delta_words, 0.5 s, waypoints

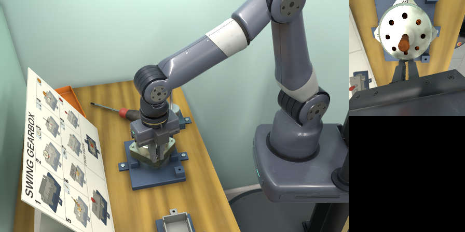R -54 707 702, 0 100 1, 88 0 48, 10. Base. Camera 791, -1 63 77, 100 1 0

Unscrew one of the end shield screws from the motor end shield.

R left 2 near 1 cw 25 open 15 B500500500
